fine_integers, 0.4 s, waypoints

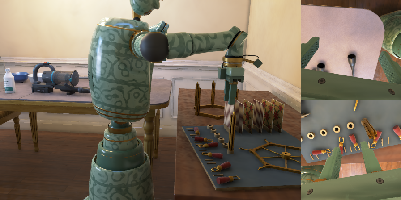R 327 -514 195, 0 1 -100, -18 -98 -1, 36. L 341 392 241, 1 -1 -100, -50 -87 0, 110. Base. Camera -174 -1359 435, 23 94 -25, 97 -24 1
32686,-51407,19537,-31190,2886,-11,3639,34108,39212,24118,30321,-8097,146,11000,0,0,0

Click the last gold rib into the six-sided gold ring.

31864,-55931,18993,-31334,2644,5,3639,34114,39212,24109,30327,-8099,137,11000,-4,-5,-4
